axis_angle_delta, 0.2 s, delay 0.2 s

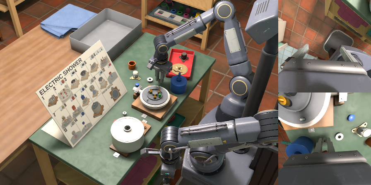R 462 -138 45, 0 -1 -100, 100 0 0, 16. L 130 370 113, 0 0 -100, 42 -91 0, 110. Base. Camera -177 1031 1277, 39 -59 -71, -84 -55 0

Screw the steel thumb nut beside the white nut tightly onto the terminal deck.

right position: -1.1 5.2 8.1; rotation: 0.00 0.00 1.00 47.2; gripper: 0.0
left position: 0.0 0.0 0.0
base: 0.0 0.0 0.0
